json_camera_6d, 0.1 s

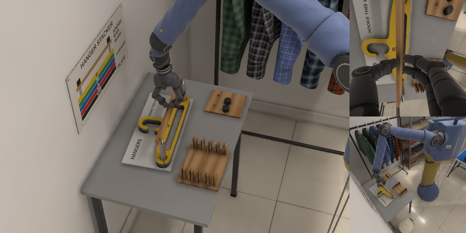R -6 -52 2241, 20 73 66, 95 2 -32, 10, tips 0 -35 174, 15 -3 169, -15 -3 169. Base. Camera 2504, -3 -71 -71
{"arm": {"position": [-0.006, -0.052, 2.241], "rotation": [0.241, -0.688, 0.685, 0.949, 0.018, -0.315], "gripper": 0.010, "thumb": [0.000, -0.035, 0.174], "index": [0.015, -0.003, 0.169], "middle": [-0.015, -0.003, 0.169]}, "base": [0.000, 0.000, 0.000]}

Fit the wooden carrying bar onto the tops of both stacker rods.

{"arm": {"position": [-0.010, -0.056, 2.241], "rotation": [0.232, -0.692, 0.683, 0.961, 0.054, -0.272], "gripper": 0.010, "thumb": [0.000, -0.035, 0.174], "index": [0.015, -0.003, 0.169], "middle": [-0.015, -0.002, 0.169]}, "base": [0.000, 0.000, 0.000]}
